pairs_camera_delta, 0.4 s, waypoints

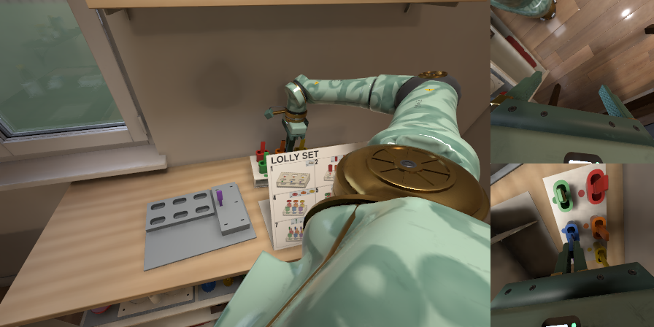R 161 -59 720, 0 73 68, -12 -67 73, 7. L -470 639 216, 0 74 68, -58 55 -60, 110. Base. Head -54 43. Camera 1415, 0 -73 -68

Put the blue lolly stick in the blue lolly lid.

R: position x=-1 y=+22 z=+21 rotation rx=+0.2 ry=-0.1 rz=+0.1 grip=-7 | L: position x=+0 y=+0 z=+0 | base forward=+0 left=+0 turn_left=+0.0 | head pan=+0.1 tilt=+0.0
